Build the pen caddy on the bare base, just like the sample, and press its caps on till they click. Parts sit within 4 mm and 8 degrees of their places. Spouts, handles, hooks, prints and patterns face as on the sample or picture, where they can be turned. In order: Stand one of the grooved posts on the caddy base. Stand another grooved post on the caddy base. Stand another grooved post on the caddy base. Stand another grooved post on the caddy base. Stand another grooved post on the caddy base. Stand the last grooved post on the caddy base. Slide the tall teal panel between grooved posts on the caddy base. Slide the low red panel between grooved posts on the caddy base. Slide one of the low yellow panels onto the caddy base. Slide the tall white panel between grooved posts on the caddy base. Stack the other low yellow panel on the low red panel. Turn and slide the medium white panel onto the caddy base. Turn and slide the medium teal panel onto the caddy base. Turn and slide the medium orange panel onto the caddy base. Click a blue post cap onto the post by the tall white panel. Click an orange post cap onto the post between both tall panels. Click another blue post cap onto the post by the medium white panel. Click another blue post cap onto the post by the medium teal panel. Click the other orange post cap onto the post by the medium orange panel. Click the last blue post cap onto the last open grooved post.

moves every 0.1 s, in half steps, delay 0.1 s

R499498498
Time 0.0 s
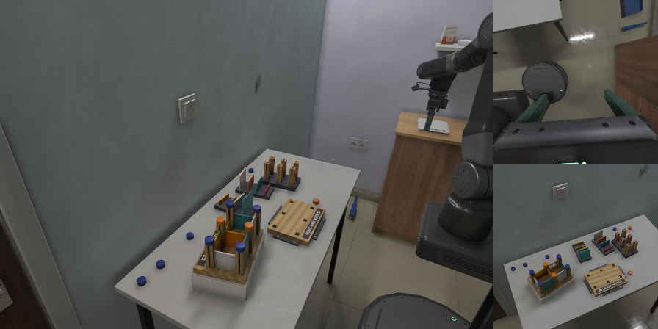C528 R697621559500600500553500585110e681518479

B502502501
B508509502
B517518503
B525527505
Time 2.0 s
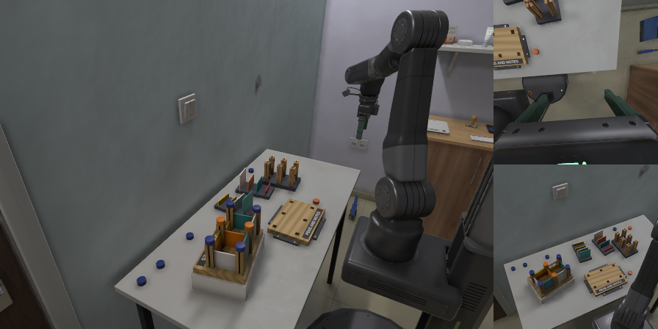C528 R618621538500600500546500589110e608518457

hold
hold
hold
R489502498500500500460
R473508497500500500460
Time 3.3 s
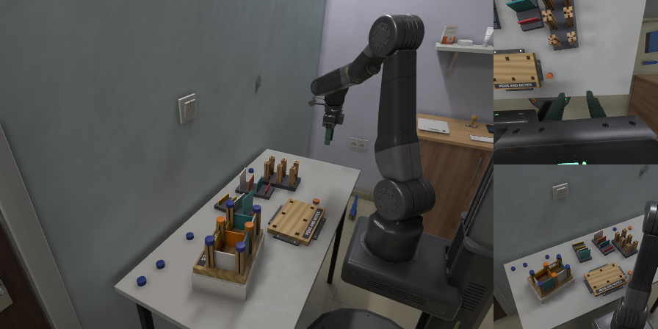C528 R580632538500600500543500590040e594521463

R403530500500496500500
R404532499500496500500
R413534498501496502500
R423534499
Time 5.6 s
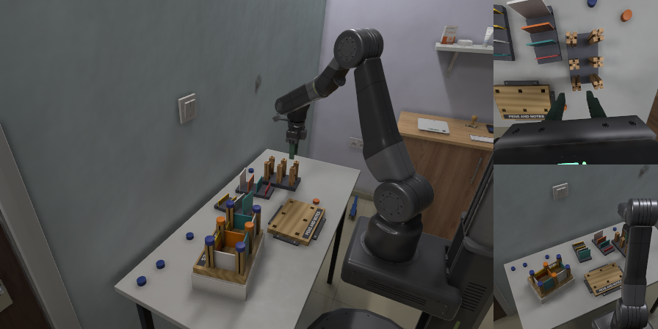C528 R550647538500600500540500592040e577530473

R506556498502500499500
R504578499
R503592497
R504590499
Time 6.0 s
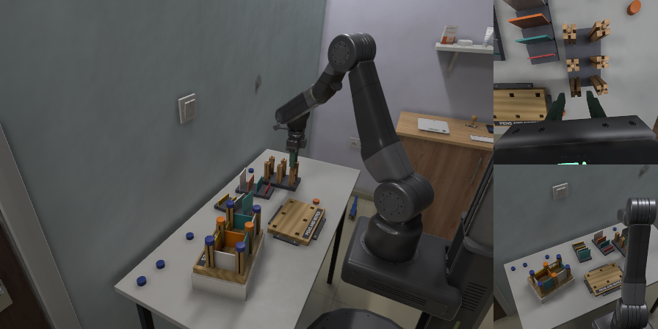C528 R551662538500600500540500592040e572537480

R501574497
R501552497
R501534497
R501522497
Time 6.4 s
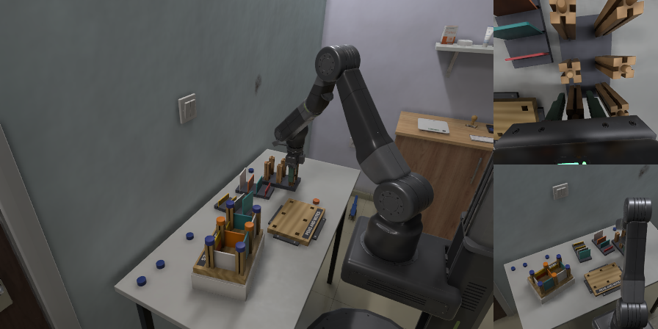C528 R552677538500600500540500592040e567543487

R499510498
hold
R501498497
hold
R501498497500500500460
hold
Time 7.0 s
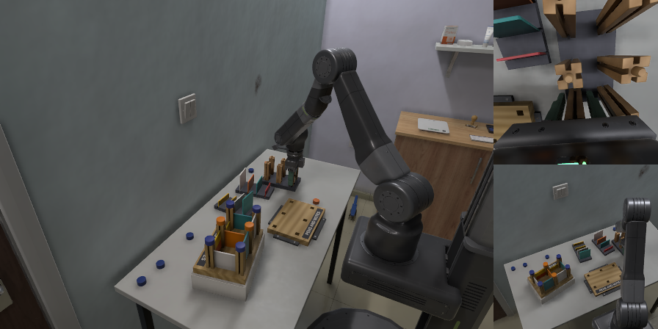C528 R552679538500600500540500592040e567544488

hold
hold
hold
hold
hold
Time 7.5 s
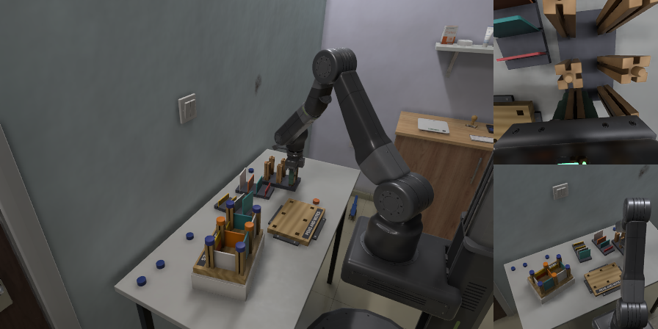C528 R552679538500600500540500592023e567544488

R499486498
R501474497
R501466489
R498462477
R498466450
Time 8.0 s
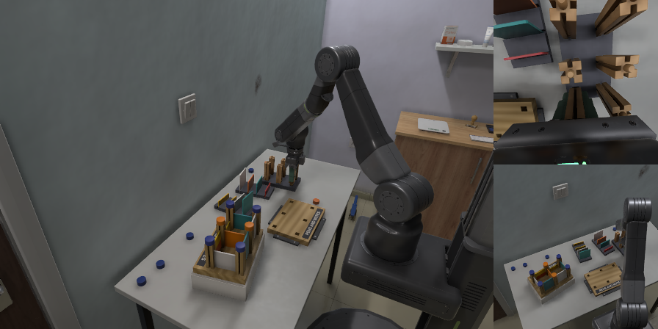C528 R551675538500600500540500592022e568542485

R497474423500502500500
R495480406
R494486398500504500500
R493490394
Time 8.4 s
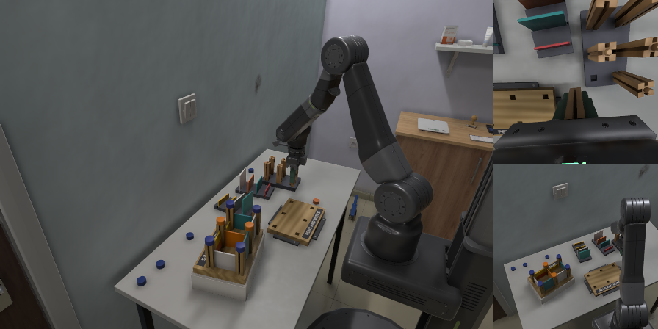C528 R550669520500600501541499591022e570532470

R493490394498502501500
R495490394498504501500
R495490394
R493492394500502500500
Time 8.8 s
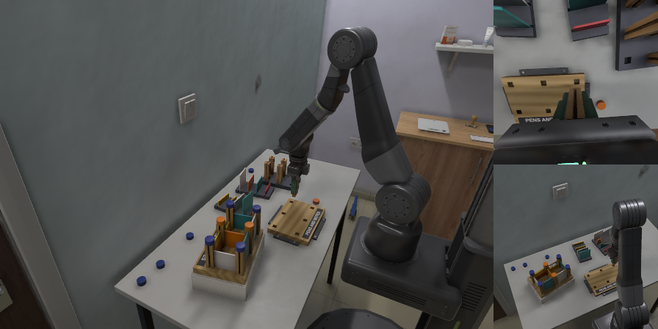C528 R549667497500600501544499590022e570526456

R493492394500504500500
R495494394
R494496396498502501500
R494500405498504501500
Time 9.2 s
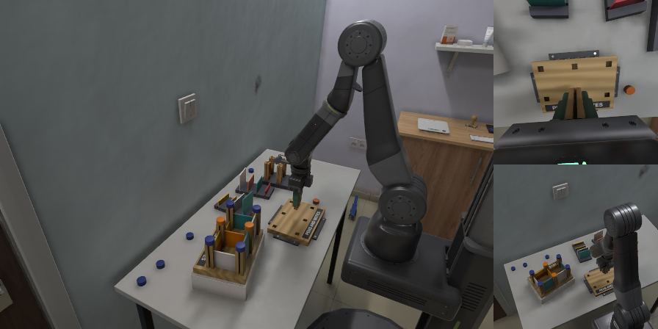C528 R547666474500600501546499589022e571522442

R495506417
R496514440
R497520461
R498522482
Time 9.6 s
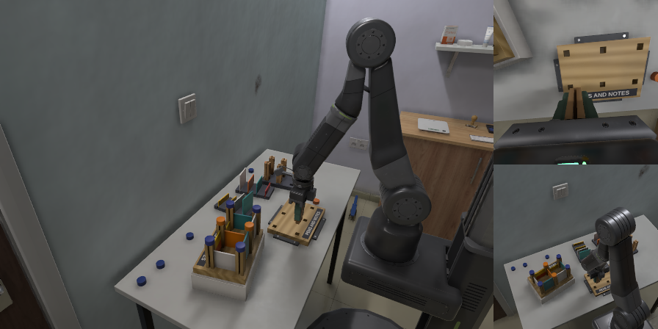C528 R546668458500600501547499588022e568523435

R501520496
hold
R500502500
hold
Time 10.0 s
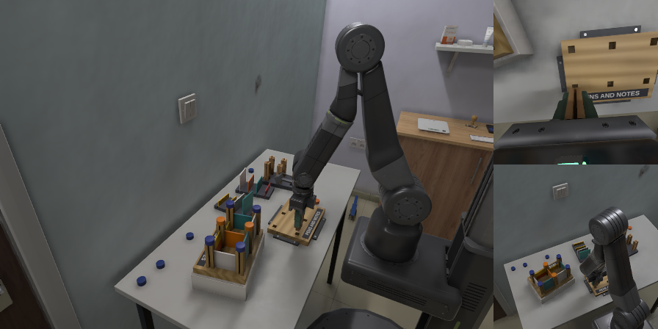C528 R546671456500600501547499588022e565524435

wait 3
R501500502
R501500504
R501500502
hold
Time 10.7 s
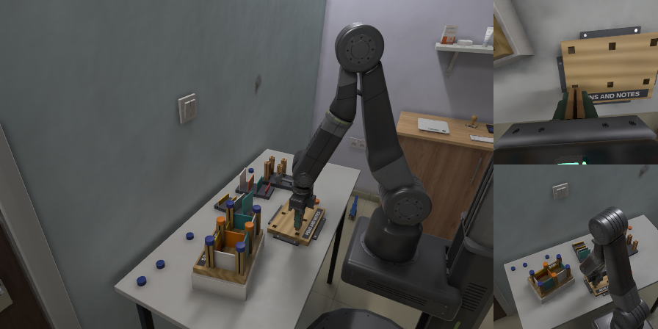C528 R546671457500600501547499588022e564524436

hold
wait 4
R502506499
R501512497
R501516497
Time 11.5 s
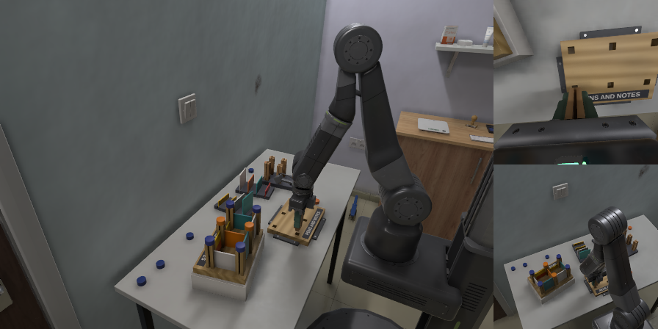C528 R546673457500600501547499588022e563525436

R501518497
R502518499
R502518499
R502518499
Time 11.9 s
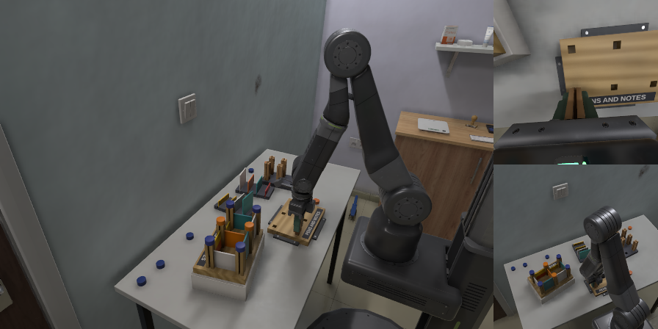C528 R546676456500600501547499588022e557528437

R502520499
R502524499
R502526499
R502526499
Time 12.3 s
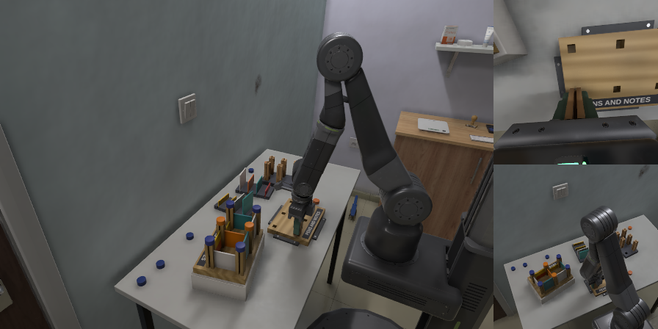C528 R546679456500600500547500588023e554530437

R501530502
hold
R501530502500502500500
hold
hold
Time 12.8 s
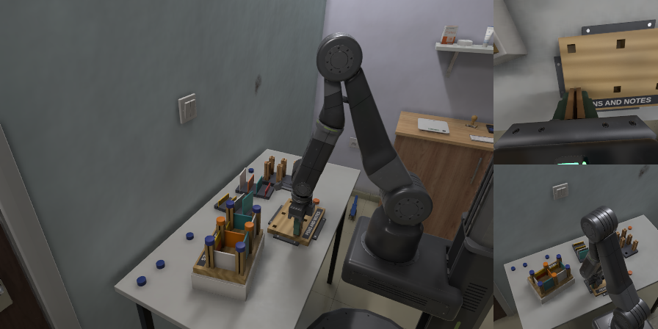C528 R546679456500600500547500588022e554530438

R500524500500500500518
R500516500
R500512500
R500506500
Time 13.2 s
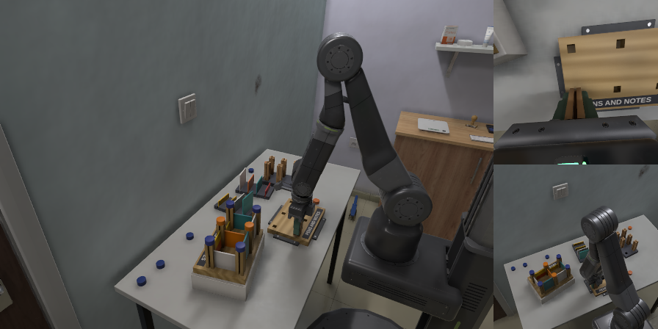C528 R546679456500600500547500588033e554530438

R502496499
R503496501
R501494502
R500494500
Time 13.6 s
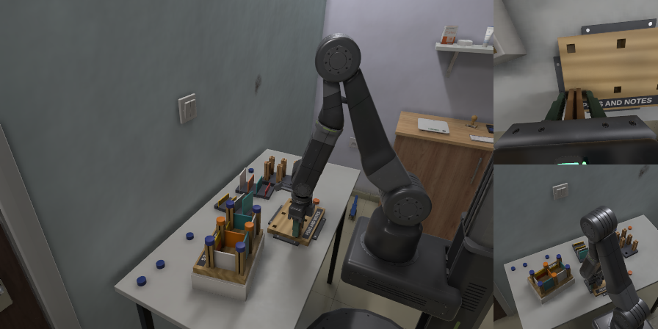C528 R546679456500600500547500588040e554530438

R502486499
R502472499
R502448499
R502428499
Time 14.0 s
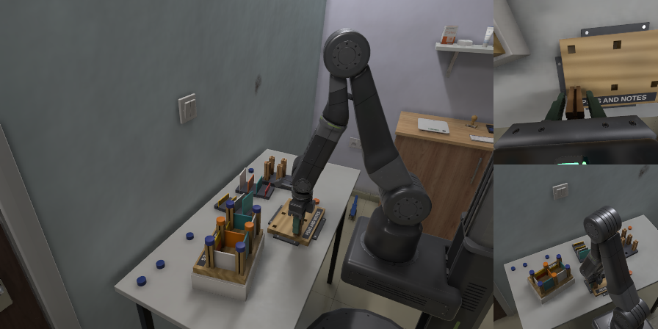C528 R546672456500600500547500588040e563525436

R502422499
R501428502
R498446520
R496464544
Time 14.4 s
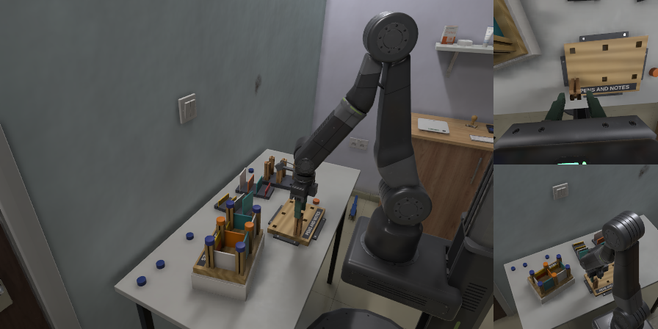C528 R546657458500600500547500588040e582517432

R493476570499498498500
R491480590
R492484600500498500500
R492488604502496499500
